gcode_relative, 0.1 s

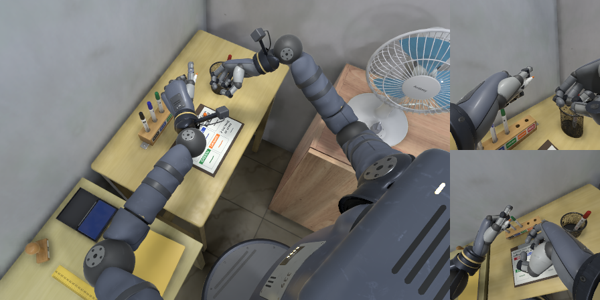R 539 -250 201, -5 85 -53, 94 -14 -31, 11, tips 17 28 106, 18 65 108, 6 43 74, -10 41 66, -22 39 59. L 623 -216 192, 45 -64 -62, -80 2 -60, 0, tips 63 -91 87, 22 -43 68, 5 -48 61, -13 -44 54, -29 -45 53. Base. Camera 192 112 869, 28 -34 -90, -72 -70 4

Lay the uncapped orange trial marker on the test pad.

T1 G91 G1 X7.0 Y1.2 Z7.3 A3.8 B1.9 C-0.8 S11.1
